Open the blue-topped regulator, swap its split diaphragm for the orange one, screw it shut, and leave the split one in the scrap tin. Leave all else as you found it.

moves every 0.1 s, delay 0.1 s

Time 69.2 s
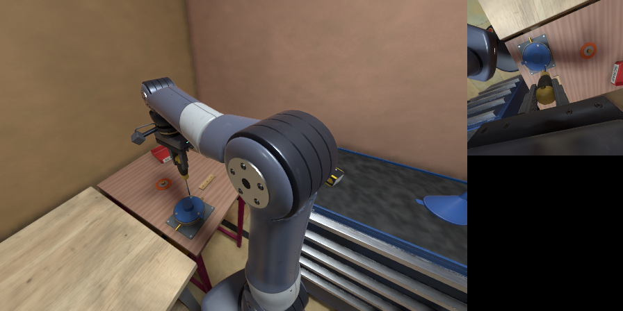C540 R455594348500600500422500562030e513531284

R497494494499552501500
R497495493499552501500
R497496492500552501500
R497496492500552501500
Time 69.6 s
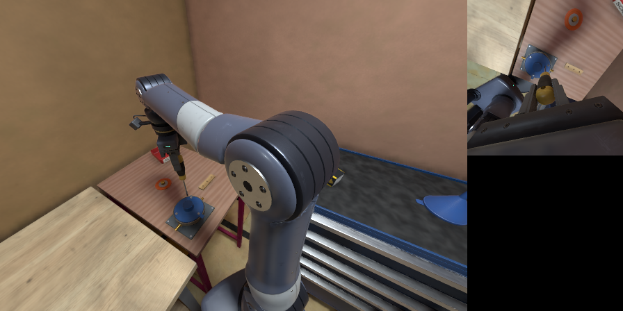C540 R454592345500600500488500599030e513531283

R497497492500553501500
R497497492499551501500
R497498491499552501500
R497498491500552501500
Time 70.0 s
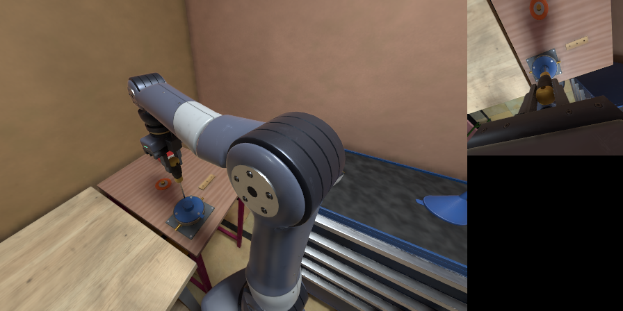C540 R452591342500600500562500579030e513530282

R497499491500552500500
R497500491500551501500
R498501492500552501500
R498501492500553501500
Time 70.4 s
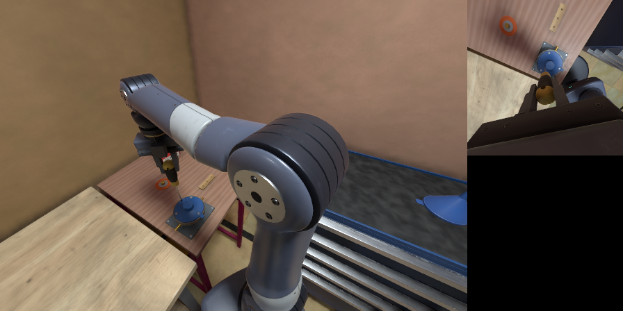C540 R450590338500600500599500514030e514530280

R498501492499552501500
R498502492499552501500
R498503493500552501500
R498503494500552501500
